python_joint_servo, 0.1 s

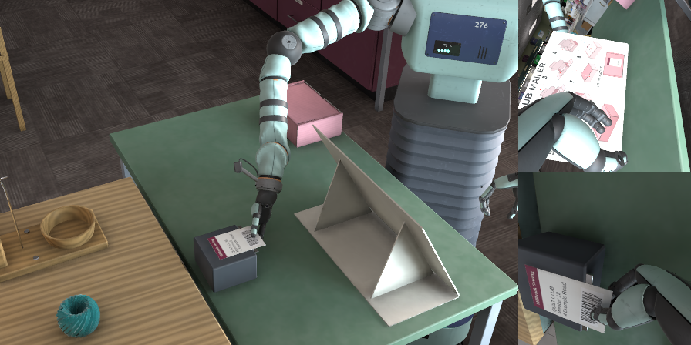R joints 70 59 -102 65 31 -10 -95, 670 -395 875, 99 9 -8, -8 -1 -100, 0, tips 13 35 104, 17 43 105, 3 44 105. L joints 46 45 -34 95 -120 81 102, 511 136 949, 24 -5 -97, 1 100 -4, 36, tips 13 -15 104, 18 -64 105, 3 -63 105. Torso joints 289. Base. Camera 1762 -42 1901, -77 -24 -59, -30 96 0
right.servo_j([1.221, 1.029, -1.785, 1.137, 0.543, -0.175, -1.654])
right.gripper.move(0.000)
right.move_thumb(0.013, 0.035, 0.104)
right.move_index(0.017, 0.043, 0.105)
right.move_middle(0.003, 0.044, 0.105)
left.servo_j([0.804, 0.782, -0.589, 1.655, -2.101, 1.411, 1.780])
left.gripper.move(0.036)
left.move_thumb(0.013, -0.015, 0.104)
left.move_index(0.018, -0.064, 0.105)
left.move_middle(0.003, -0.063, 0.105)
torso.move(0.289)
base.move(0.000, 0.000, 0.000)

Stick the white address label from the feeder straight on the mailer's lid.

right.servo_j([1.208, 1.075, -1.742, 1.233, 0.525, -0.242, -1.632])
right.move_thumb(0.014, 0.049, 0.100)
right.move_index(0.017, 0.034, 0.101)
right.move_middle(0.004, 0.040, 0.103)
left.servo_j([0.803, 0.784, -0.588, 1.659, -2.101, 1.411, 1.782])
left.move_thumb(0.013, -0.015, 0.105)
